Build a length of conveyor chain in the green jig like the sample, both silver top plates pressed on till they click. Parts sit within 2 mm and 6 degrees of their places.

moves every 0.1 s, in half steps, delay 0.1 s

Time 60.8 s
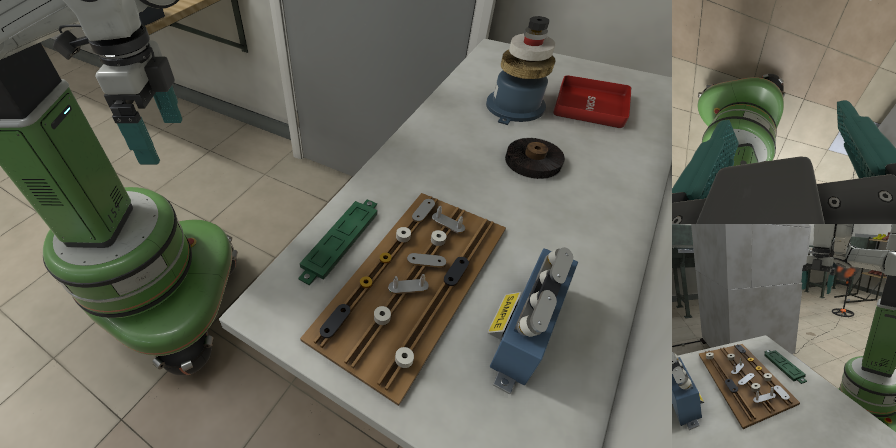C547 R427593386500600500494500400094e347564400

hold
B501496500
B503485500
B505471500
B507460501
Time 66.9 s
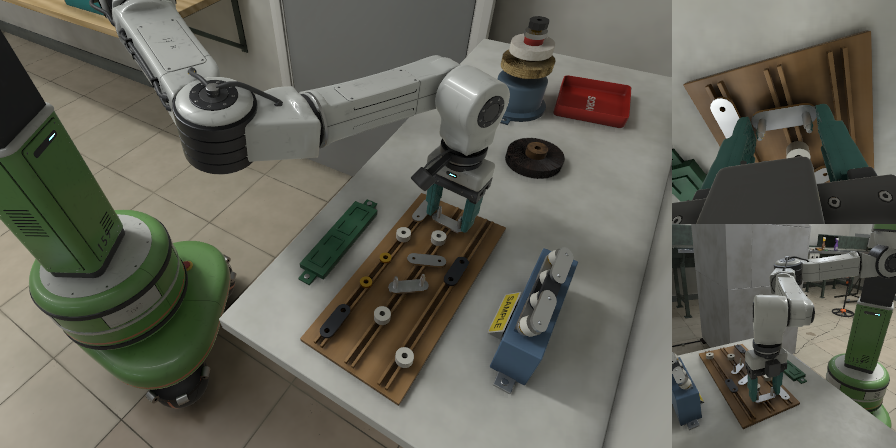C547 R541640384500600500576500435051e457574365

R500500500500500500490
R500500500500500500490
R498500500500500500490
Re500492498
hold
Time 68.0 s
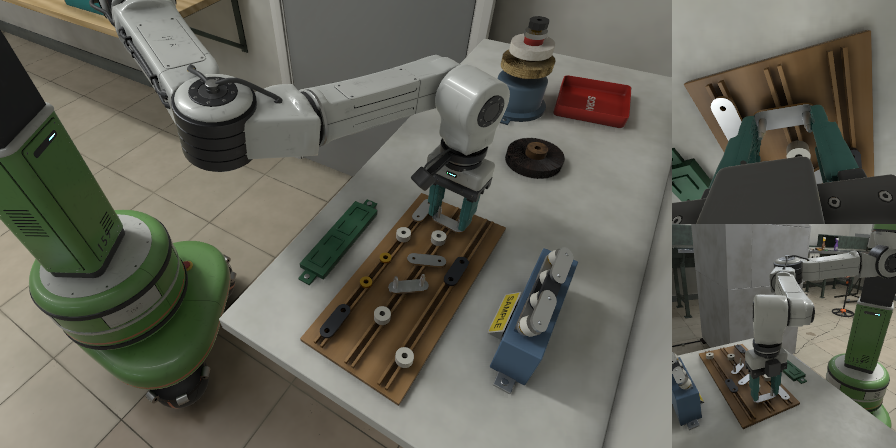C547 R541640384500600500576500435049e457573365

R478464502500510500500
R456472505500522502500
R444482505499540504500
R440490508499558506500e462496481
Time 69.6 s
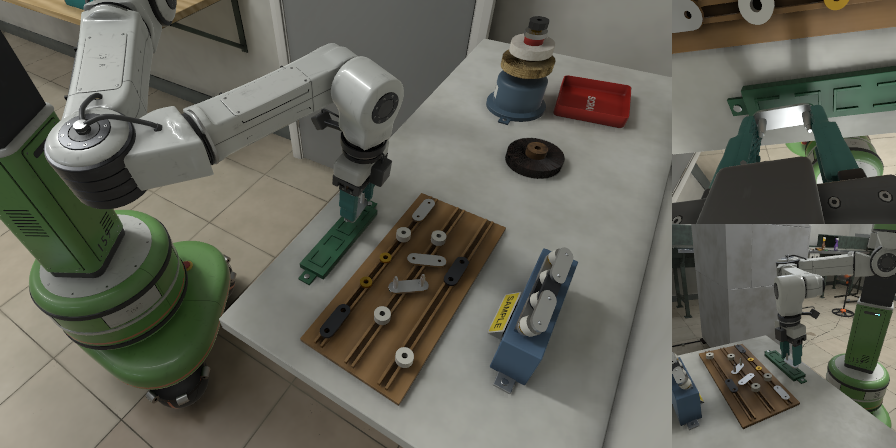C547 R498636389492599510445504417049e422578354

R498520500
hold
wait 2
R498502500
R498506500
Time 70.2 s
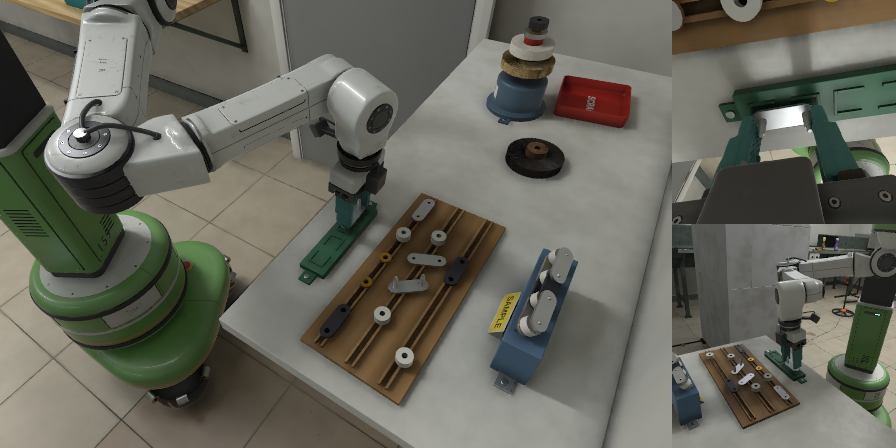C547 R498638389492599510445504417049e422579354

R500506500
R502504498
R501502496
R501500494
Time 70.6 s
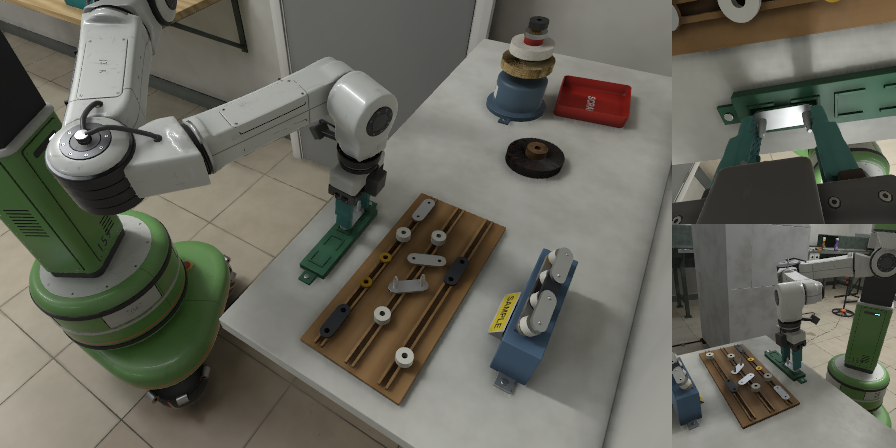C547 R498639388491599510445504417049e422580354

R501500496498500498500
R499500496493500495500
R500502498488500492500
R498502498488500490500
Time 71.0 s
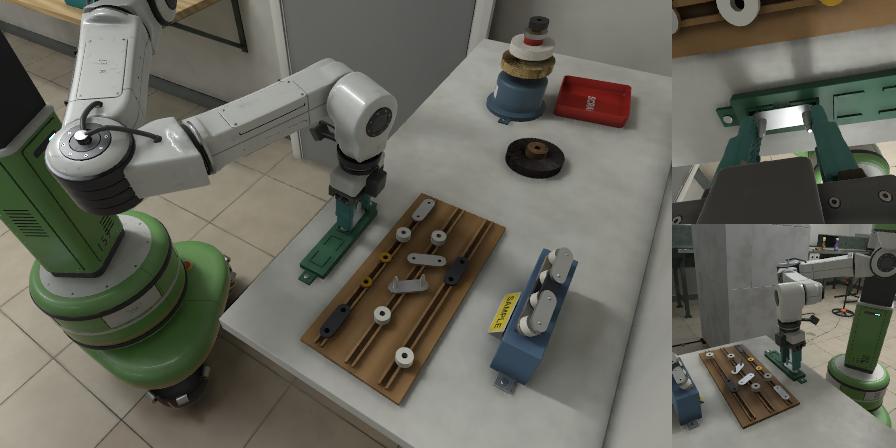C547 R498640388493599509445503417049e421580354

R498502500488500492500
R498502502491500494500
hold
hold
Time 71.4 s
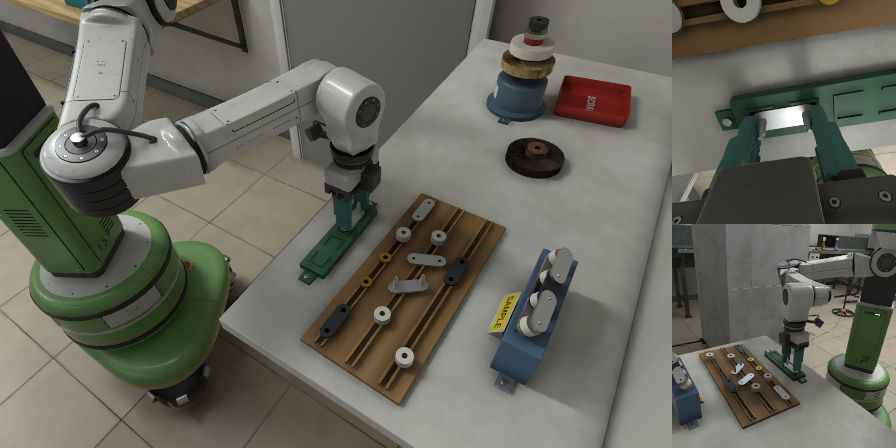C547 R498640388499600501445500416049e420581354

hold
R500500500500500500510
R500500500500500500509
hold
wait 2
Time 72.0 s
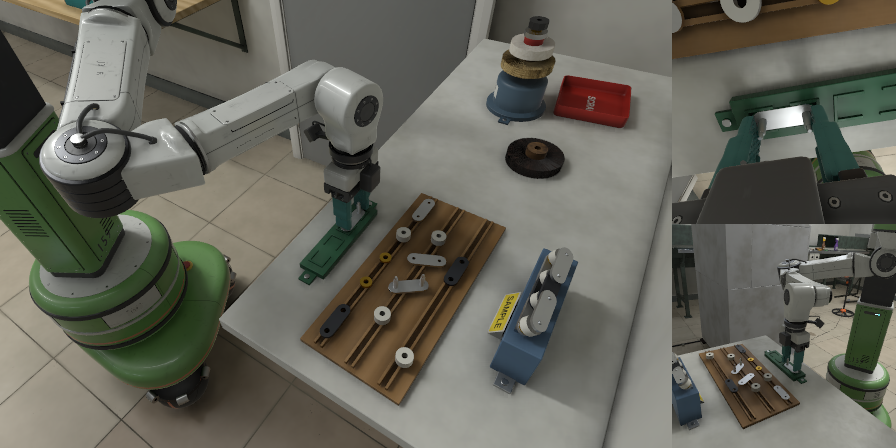C547 R498640388499600500445500416057e419581354

hold
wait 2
R498480500
R500460498500498500500
R503450493500486500500
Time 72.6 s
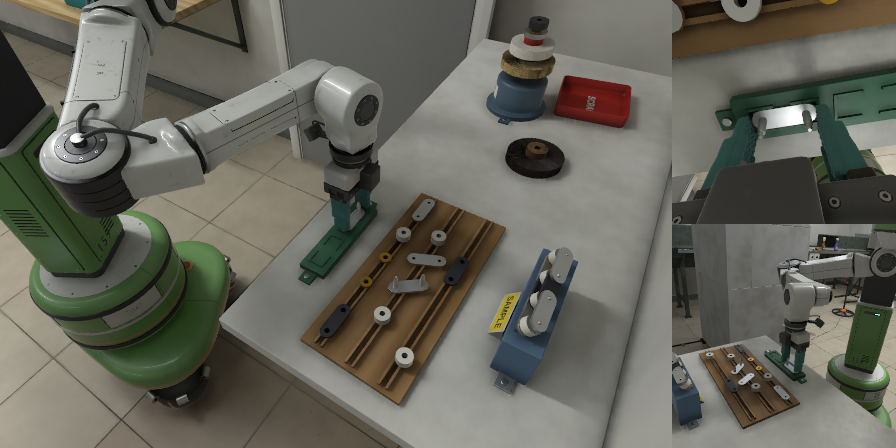C547 R498639388499600500445500416058e419580354

R508452486500472500500
R515466473500452500500e507462495
R521482461500436500500
R523494459500430500500
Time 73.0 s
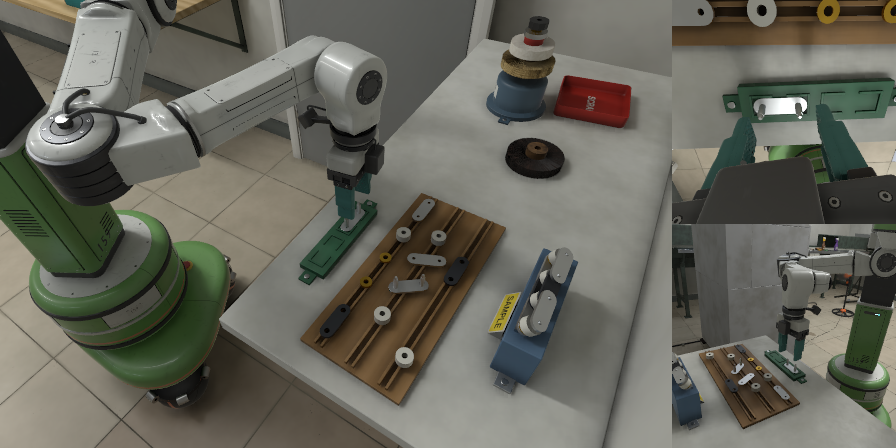C547 R500630384499600500468500405058e421572353

R521498461500428500500
R521498461500426500500
R521498461500426500500e508482498
R521498461500426498500e512482500
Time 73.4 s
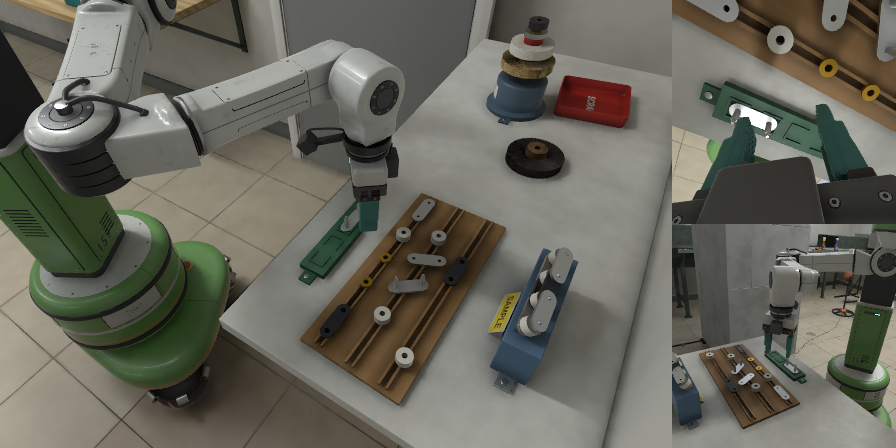C547 R505629376499600500520500402058e423569352

R521500461500426498500e510486500
R521500461500428500500
R521500461500428500500
R521500461500426498500
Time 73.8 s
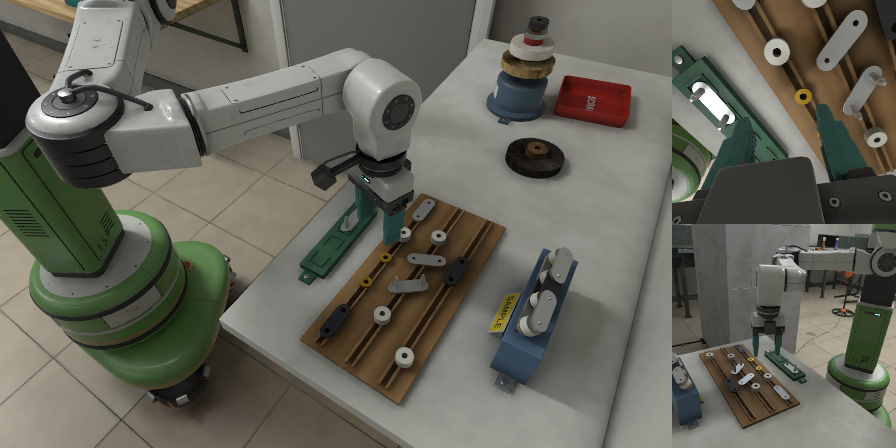C547 R509629368499600500566501425058e425567353

R521500461500426498500
R521498461500426500500e519488502
R521498459500428500500e519488502
R523502453498430500500e523492504
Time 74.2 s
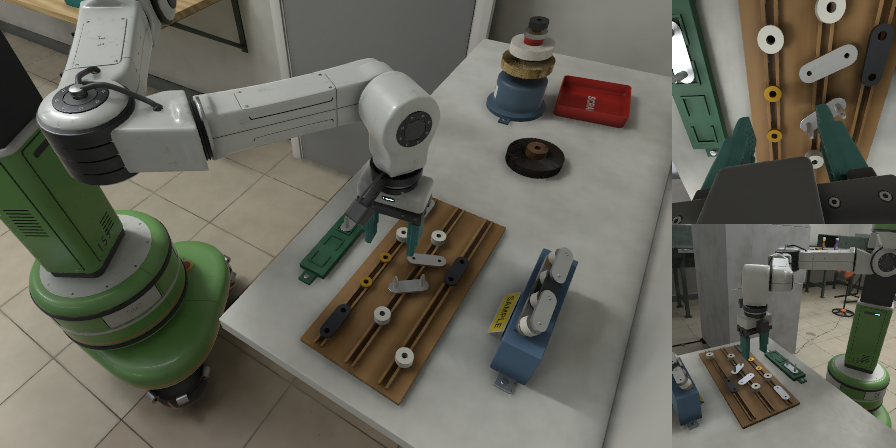C547 R514629360500600500595501470058e429565353

R527508450498438500500e524500506
R521514463500460500500e524506506
R512520479500482498500e515510503
R504518491
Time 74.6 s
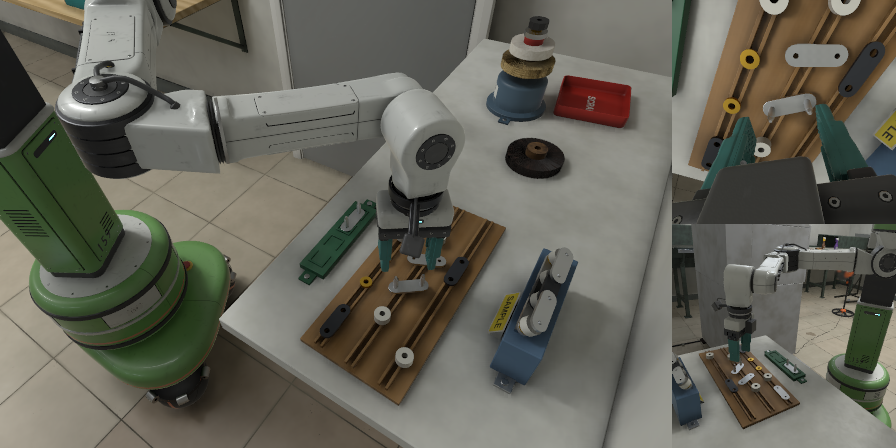C547 R519631351499600500600501506058e433566354

hold
R500498500500500500500
hold
hold
hold
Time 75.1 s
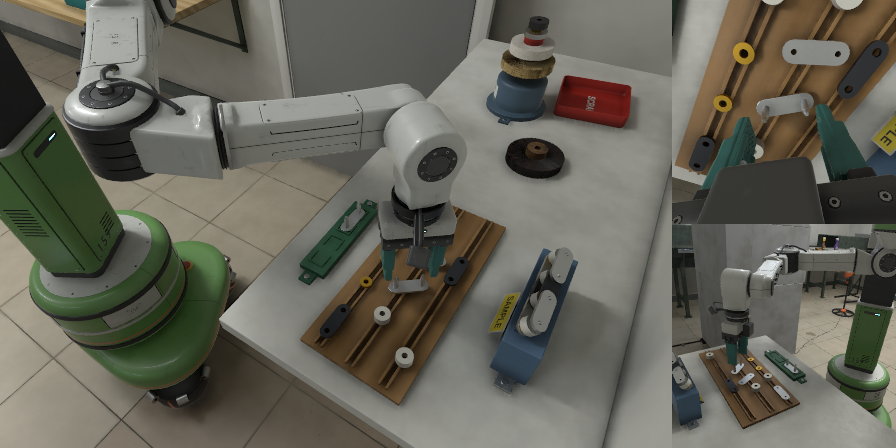C547 R519633350500600500600500507058e433567354

R500508500
R500516500
R500524500
R500528500
R500526500
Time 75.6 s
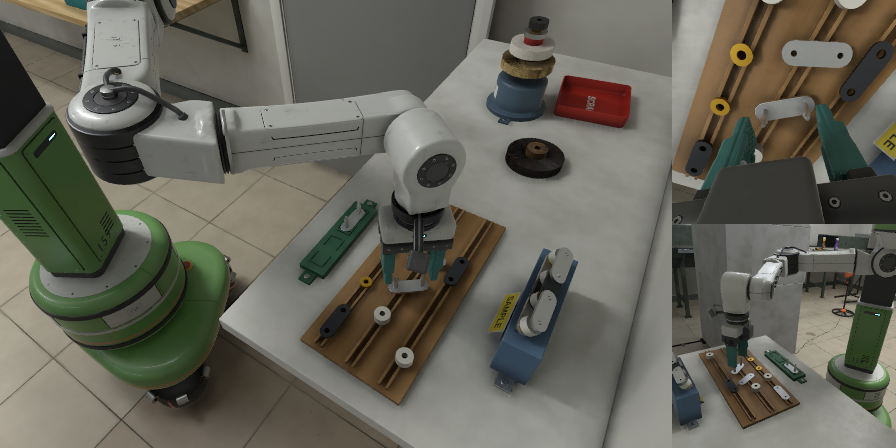C547 R519636350500600500600500507058e434568354

R500516500
R500506500
hold
hold
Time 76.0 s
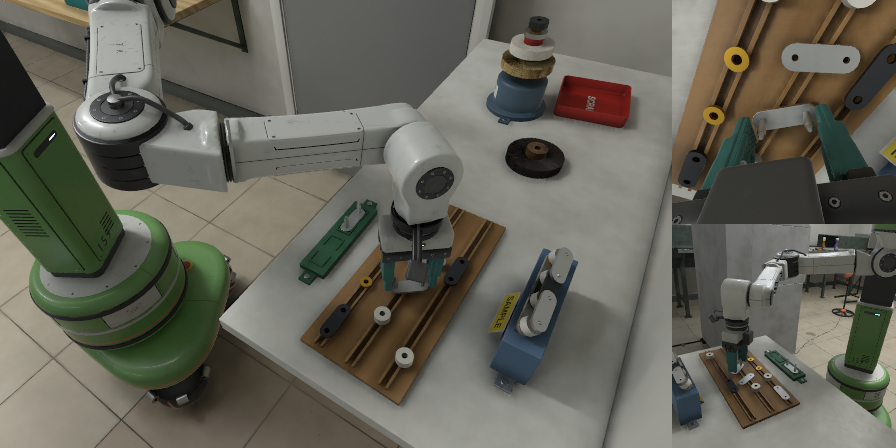C547 R519640350500600500600500507058e434571355

hold
R500500500500500500460
R500500500500500500460
R500498500500500500460
R500498500
R500498500500500500460
R500500500500500500490
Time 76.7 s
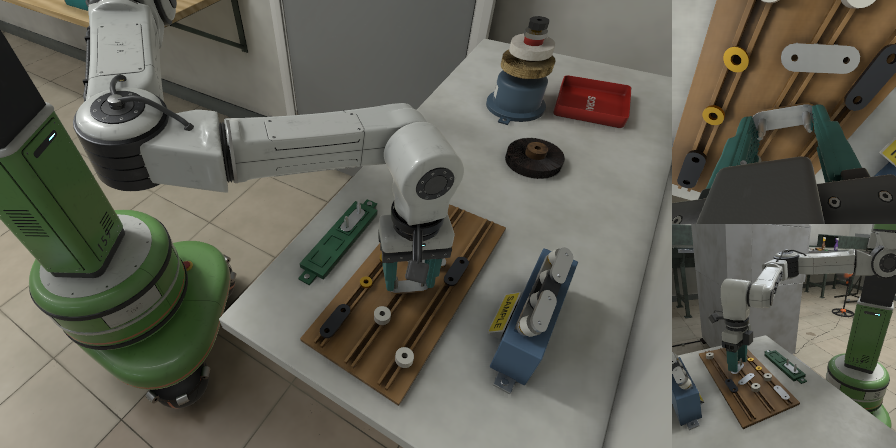C547 R519640350500600500600500507049e434571355

R500500500500500500490
R500500500500500500490
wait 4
R498486502
R491474506500496500500
R469472520502482500500e466480490
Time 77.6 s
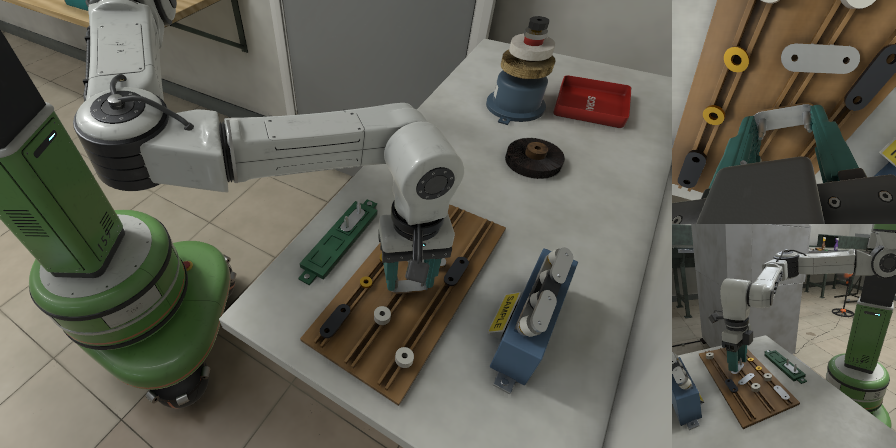C547 R519638351500600500600500507049e433570354

R446480535506464499500e442484487
R431490544508446498500e428492488
R426496547510434500500e431498491
R426498549511428502500e438496494
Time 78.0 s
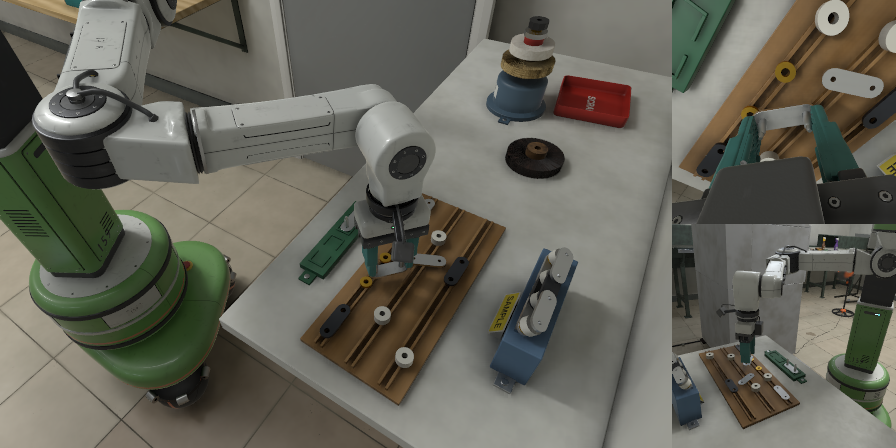C547 R508635358500600504593498536049e420568352

R426500549511428504500
R426502549509432504500
R427506545509442504500
R447514533507462505500
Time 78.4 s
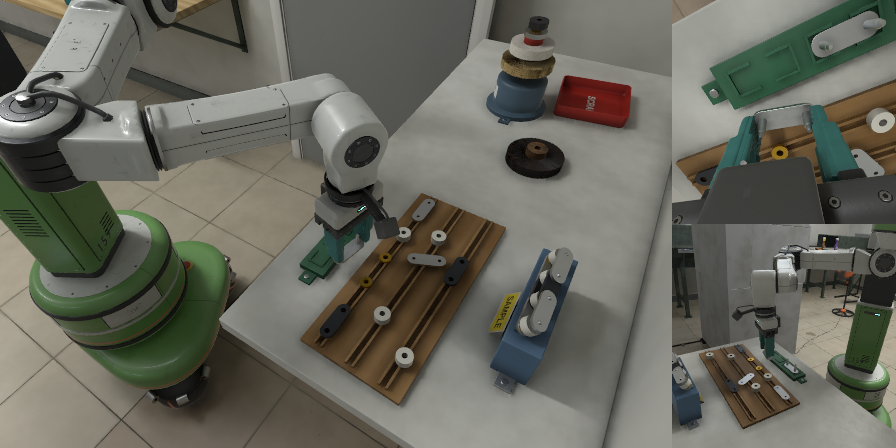C547 R492635368495599509565496576049e409568351

R471520518
R489514508500496500500
R496506503
hold
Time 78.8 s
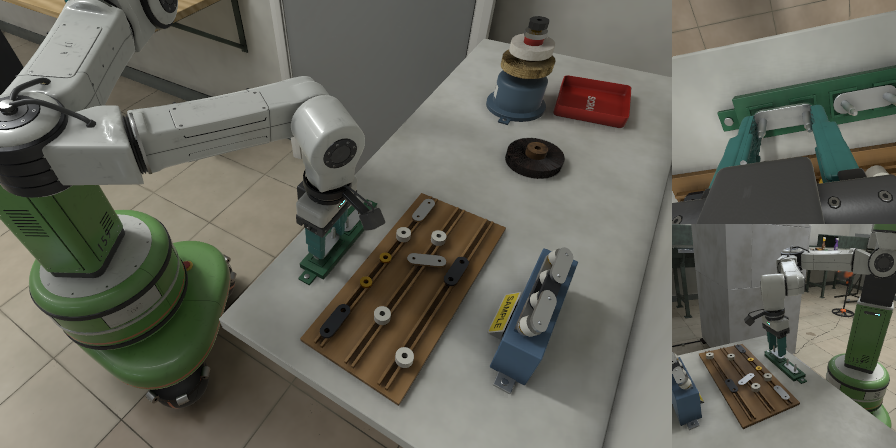C547 R486638371492599510555496583049e406569352

hold
hold
R502502500
R502506500
R500506500
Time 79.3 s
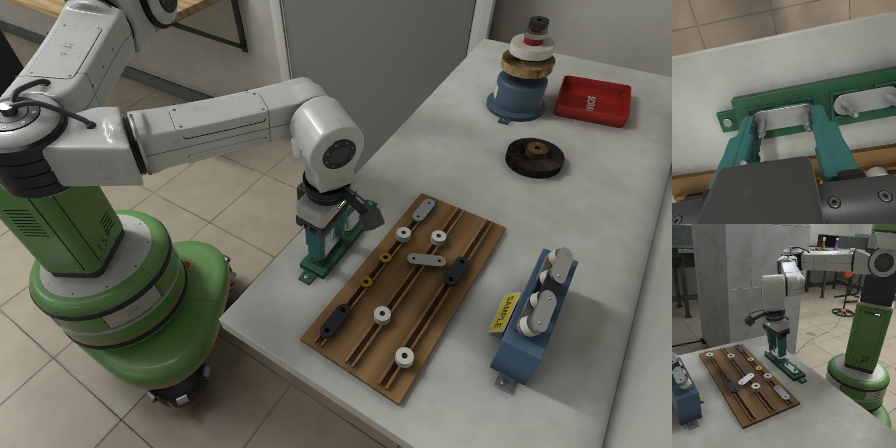C547 R487639371493599510555496583049e406569352

R500504498
R501502496
R501500494
R501500496497500496500
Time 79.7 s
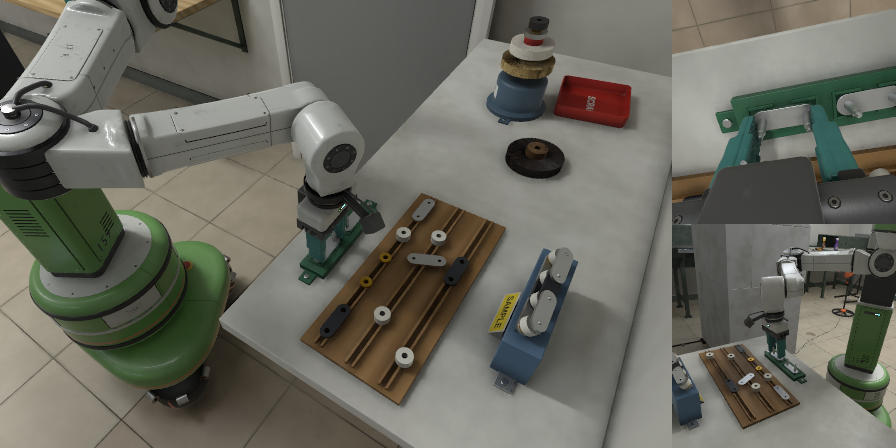C547 R487640371492599510555496583049e407570352

R501500496493500493500
R500500498488500492500e488494500
R500502498488500490500
R500502500488500490500
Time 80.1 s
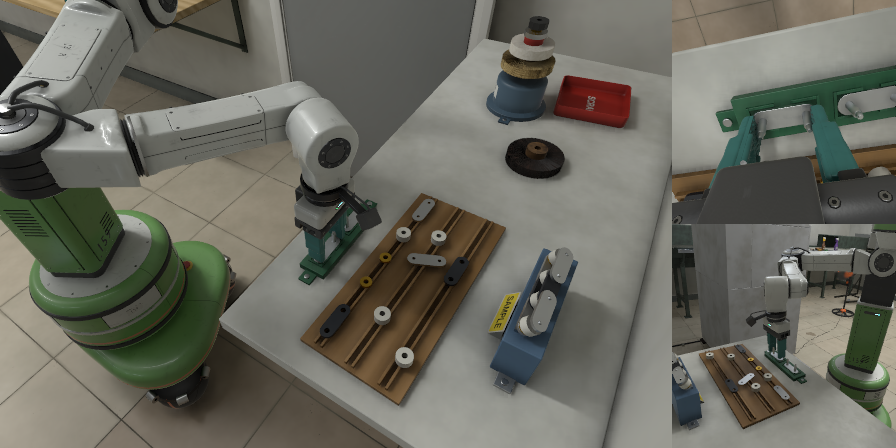C547 R487640371496600505555497583049e405570352

R498502502491500494500
hold
hold
hold
